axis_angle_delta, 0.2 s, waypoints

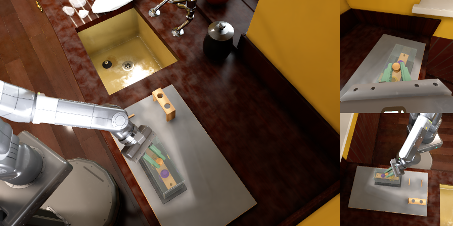R 343 -450 176, 2 -75 -66, -100 -3 0, 21. Camera 170 -614 1031, 35 25 -90, 57 -82 0

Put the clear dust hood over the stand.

position: 0.0 0.0 -0.3; rotation: -0.91 -0.23 -0.34 0.1; gripper: 1.1
